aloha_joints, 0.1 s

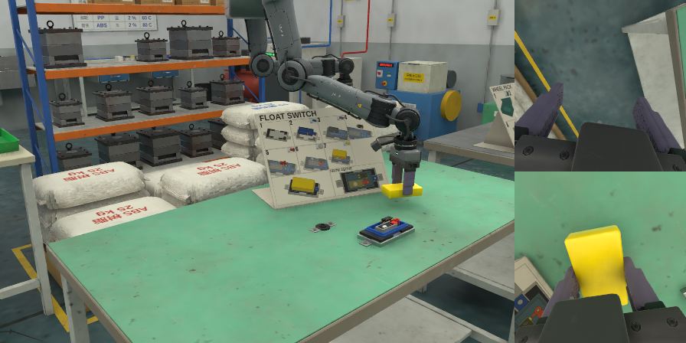R joints 6 6 31 68 -7 -76 -29, 396 -472 52, 0 0 -100, 7 -100 0, 58. L joints -1 0 2 94 -1 -90 -1, 437 256 147, 5 0 -100, 0 -100 0, 94. Torso joints 666. Base. Camera -195 -1749 522, 11 95 -29, 99 -12 -1
[-0.018, -0.002, 0.027, 1.636, -0.010, -1.571, -0.019, 1.00, 0.104, 0.102, 0.545, 1.187, -0.125, -1.325, -0.502, 0.61, 0.666, 0.000, 0.000, 0.000]

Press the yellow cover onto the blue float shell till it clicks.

[-0.018, -0.002, 0.027, 1.637, -0.009, -1.571, -0.019, 1.00, 0.076, 0.112, 0.649, 1.266, -0.220, -1.387, -0.582, 0.51, 0.666, 0.000, 0.000, 0.000]
